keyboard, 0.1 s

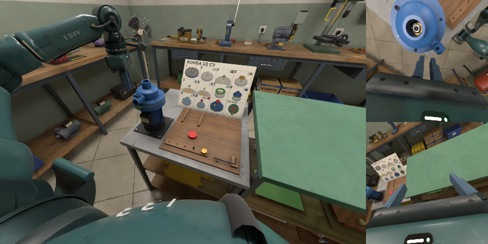R 535 13 -84, 26 50 82, 92 14 -38, 110. L -220 227 467, 2 100 0, 14 -1 -99, 15. Base. Head 20 42. Camera 496, 0 67 74, 100 0 0

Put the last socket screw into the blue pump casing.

L> d16 f3 s18 q9
